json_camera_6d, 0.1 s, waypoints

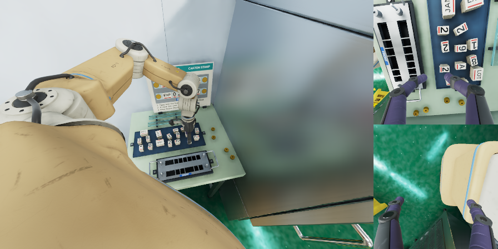R 211 820 527, 0 64 77, -73 -53 44, 126, tips 0 -74 146, 0 74 147. L 6 64 672, 0 64 77, -14 -76 63, 35, tips 0 26 146, 0 -25 146. Base. Head 43 50. Camera 1525, 0 -64 -77
{"right": {"position": [0.211, 0.820, 0.527], "rotation": [-0.684, 0.562, -0.465, -0.729, -0.527, 0.437], "gripper": 0.126, "thumb": [0.000, -0.074, 0.146], "index": [0.000, 0.074, 0.147]}, "left": {"position": [0.006, 0.064, 0.672], "rotation": [-0.991, 0.108, -0.084, -0.137, -0.765, 0.630], "gripper": 0.035, "thumb": [0.000, 0.026, 0.146], "index": [0.000, -0.025, 0.146]}, "base": [0.000, 0.000, 0.000], "head": [0.754, 0.880]}

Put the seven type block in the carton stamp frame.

{"right": {"position": [0.212, 0.820, 0.527], "rotation": [-0.684, 0.562, -0.464, -0.729, -0.527, 0.437], "gripper": 0.126, "thumb": [0.000, -0.074, 0.146], "index": [0.000, 0.074, 0.147]}, "left": {"position": [-0.003, 0.056, 0.680], "rotation": [-0.990, 0.111, -0.082, -0.138, -0.766, 0.628], "gripper": 0.035, "thumb": [0.000, 0.026, 0.146], "index": [0.000, -0.026, 0.147]}, "base": [0.000, 0.000, 0.000], "head": [0.746, 0.878]}
